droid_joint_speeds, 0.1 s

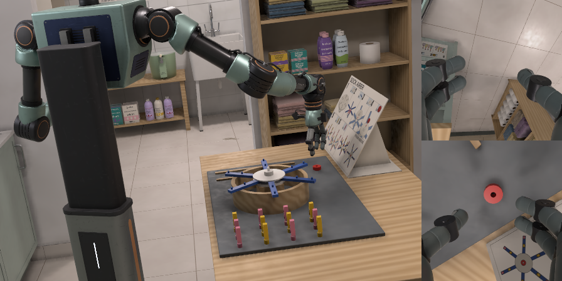R joints -2 55 69 57 -77 -5, 378 -614 96, 0 1 -100, 98 -22 0, 49, tips 0 -34 145, 12 33 147, -12 32 146. L joints -7 14 123 14 -101 -137, 418 278 175, 25 0 -97, 79 58 20, 54, tips 0 36 145, 12 -35 147, -12 -35 146. Torso joints 937. Base. Camera -1579 -958 789, 89 34 -30, 31 -94 -12

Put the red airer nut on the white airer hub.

[0.14, -0.20, -0.24, -0.21, 0.08, -1.77, 0.60, 0.000, 0.000, 0.000, 0.000, 0.000, 0.000, 0.000, 0.000, 0.000, 0.01, 0.00, -0.02, 0.00, 0.00, 0.00, 0.57, 0.000, 0.000, 0.000, 0.000, 0.000, 0.000, 0.000, 0.000, 0.000, 0.000, 0.000, 0.000, 0.00]
